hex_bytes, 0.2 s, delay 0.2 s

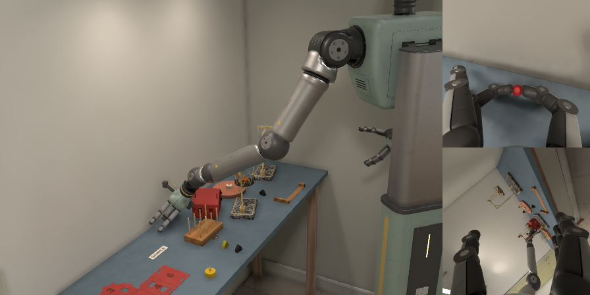R 564 648 1657, -86 34 37, 4 79 -62, 126, tips 0 -75 145, 23 74 147, 0 74 147, -23 74 147. L -266 851 1506, -60 79 16, 36 9 93, 12, tips 0 18 128, 23 -89 140, 0 -12 131, -23 -89 139. Base. Camera 871, -2 35 94, 100 5 0

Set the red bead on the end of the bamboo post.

80080080080080080000080080080080080080080080080080080080083783278A7FD8157FBFFF80080080080081C80C8008008008007CD7DE800800800
